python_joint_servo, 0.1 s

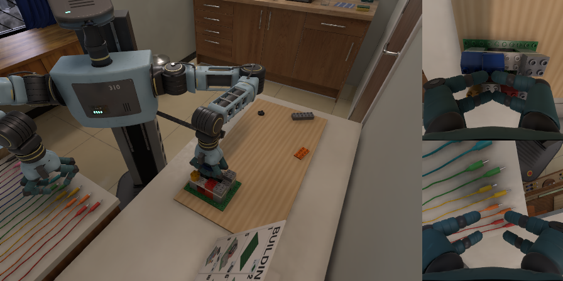R joints 126 43 -113 120 -66 80 129, 385 -133 886, 0 0 -100, -50 86 0, 32, tips 19 -24 109, 19 24 109, -19 24 109, -19 -24 109. L joints 86 85 -81 129 -87 94 94, 361 318 835, 0 0 -100, 64 76 0, 3, tips 19 6 108, 19 -14 108, -19 -7 108, -19 6 108. Torso joints 541. Base. Camera 845 266 1451, -71 9 -69, 14 99 -2
right.servo_j([2.200, 0.759, -1.976, 2.097, -1.160, 1.402, 2.256])
right.gripper.move(0.032)
right.move_thumb(0.019, -0.024, 0.109)
right.move_index(0.019, 0.024, 0.109)
right.move_middle(-0.019, 0.024, 0.109)
right.move_ring(-0.019, -0.024, 0.109)
left.servo_j([1.508, 1.487, -1.412, 2.248, -1.514, 1.648, 1.633])
left.gripper.move(0.003)
left.move_thumb(0.019, 0.006, 0.108)
left.move_index(0.019, -0.014, 0.108)
left.move_middle(-0.019, -0.007, 0.108)
left.move_ring(-0.019, 0.006, 0.108)
torso.move(0.541)
base.move(0.000, 0.000, 0.000)

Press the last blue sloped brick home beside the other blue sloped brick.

left.servo_j([1.513, 1.489, -1.407, 2.248, -1.509, 1.652, 1.630])
left.gripper.move(0.000)
left.move_thumb(0.019, 0.005, 0.107)
left.move_index(0.019, -0.010, 0.107)
left.move_middle(-0.019, -0.003, 0.107)
left.move_ring(-0.019, 0.003, 0.107)
